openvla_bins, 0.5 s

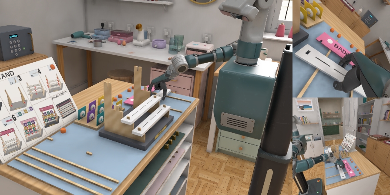R 61 -5 1486, -3 92 40, -89 -21 41, 52, tips 15 14 125, 24 80 126, 7 80 125, -10 40 66, -22 39 60. Base. Camera 624, 4 -91 -40

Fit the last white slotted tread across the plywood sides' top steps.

128 129 128 128 128 128 105 128 135 128 128 121 128 128 121 128 128 128 128 128 128 128 128 128 128
